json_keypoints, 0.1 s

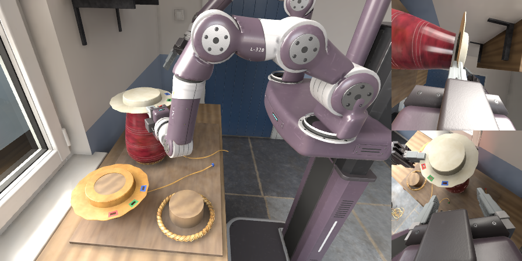R 506 -200 358, 44 50 -74, 74 -67 -1, 94. L 551 31 283, 54 -84 -1, 1 -1 100, 1. Base. Camera 358 675 616, 5 -85 -53, -100 -8 2
{"right": {"points": [453.0, -259.7, 447.2, 463.8, -161.5, 358.5, 548.6, -237.6, 357.8]}, "left": {"points": [486.6, 131.9, 284.5, 551.2, 30.7, 293.9, 551.1, 30.9, 272.5]}, "base": [0.0, 0.0, 0.000]}

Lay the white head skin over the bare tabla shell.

{"right": {"points": [452.9, -259.9, 447.3, 463.7, -161.8, 358.4, 548.5, -237.9, 357.8]}, "left": {"points": [485.7, 128.1, 274.3, 550.3, 27.0, 284.1, 550.1, 26.9, 264.1]}, "base": [-0.1, 0.2, 0.000]}
